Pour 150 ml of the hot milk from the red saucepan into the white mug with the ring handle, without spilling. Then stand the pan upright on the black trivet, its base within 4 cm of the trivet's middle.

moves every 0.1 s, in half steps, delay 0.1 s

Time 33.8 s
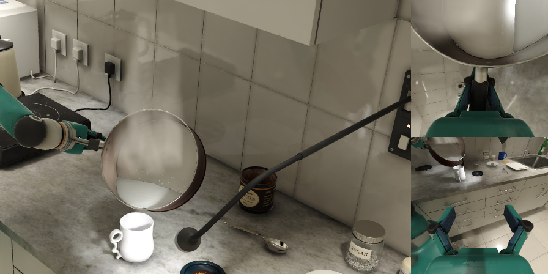C526 R387711493585524547549498413096e282669501 L450697626564539567484591463004e363676639

L497486495504500487500
L497488497
L497490497500500487500
L497490497
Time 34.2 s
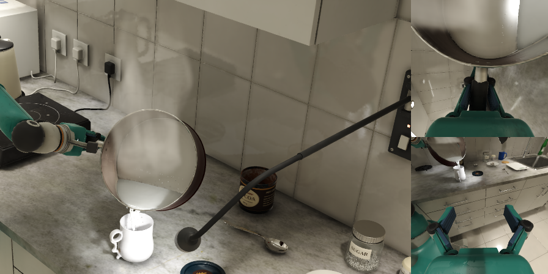C526 R387711493585524547549498413096e282669501 L450696625564535568485593466004e364676639

L497490497500498487500
hold
L499490497501500490500
L497490497501500490500
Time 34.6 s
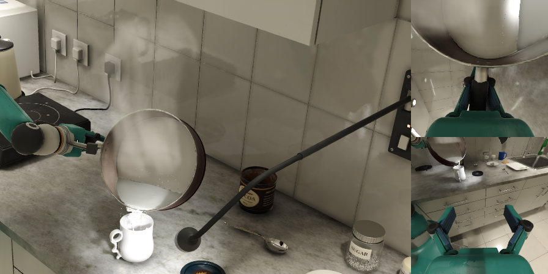C526 R387711493585524547549498413096e282669501 L449696625564534569486594468004e365675639

hold
L497490497500500487500
hold
L497492497499500489500
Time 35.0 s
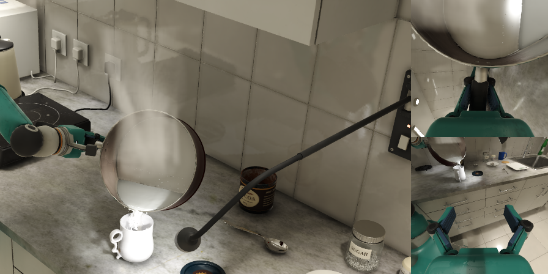C526 R387711493585524547549498413096e282669501 L449696625564532570487594470004e365675639

L497490497499500489500
L497490497502500488500
L497490497
L497492497499500489500
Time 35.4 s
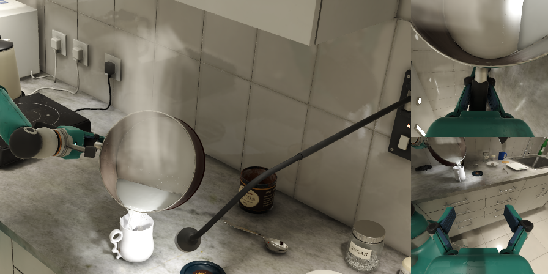C526 R387711493585524547549498413096e282669501 L449696624565529570487595472004e366675639

L499492497499500489500
L499490497
L497490497500500487500
L495490496502500488500
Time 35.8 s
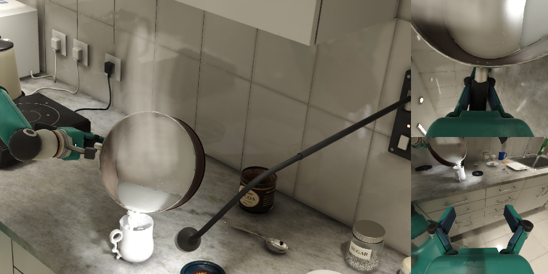C526 R387711493585524547549498413096e282669501 L449696623565528571488596473004e366675639

hold
L497490497501500490500
L499490496
L497490495502500488500
